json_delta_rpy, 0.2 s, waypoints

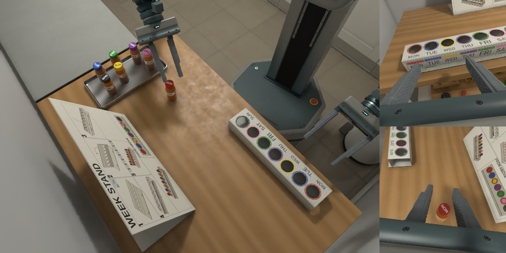R 640 -170 146, 34 66 -67, 89 -46 0, 42. L 519 320 65, 87 -24 -44, -27 -96 0, 96. Base. Camera 981 245 835, -31 -33 -89, -65 76 -5

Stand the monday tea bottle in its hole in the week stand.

{"right": {"position": {"x": -0.8, "y": -24.4, "z": -10.0}, "rotation": {"roll": 0.0, "pitch": 0.1, "yaw": 8.5}}, "left": {"position": {"x": 0.1, "y": -0.1, "z": 0.0}}, "base": {"forward": -0.1, "left": 0.0, "turn_left": 0.0}}
